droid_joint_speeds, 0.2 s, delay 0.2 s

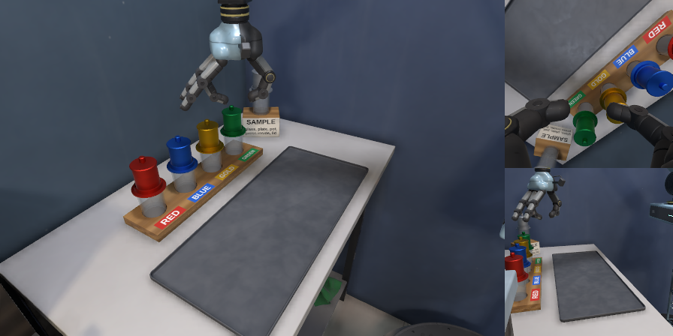R joints 0 33 19 98 -13 50 -28, 722 167 249, 1 1 -100, 61 79 1, 45, tips 0 -36 157, 30 124 157, 0 33 160, -30 124 157. Torso joints 610. Camera 217 680 530, 56 -62 -55, -75 -66 -2

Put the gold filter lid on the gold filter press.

done
